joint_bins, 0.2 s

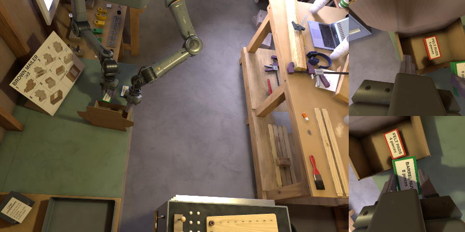R joints 21 1 -50 86 17 -88 39, 506 21 976, 35 -4 -93, -11 -99 1, 51. L joints 56 42 -81 92 -39 -33 94, 581 163 986, 50 -20 -84, -37 -93 0, 0. Torso joints 603. Base. Camera 1180 364 2238, -45 6 -89, -17 97 15

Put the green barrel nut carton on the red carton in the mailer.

142 108 155 90 102 148 109 111 128 128 128 128 128 128 128 1 128 128 128 128
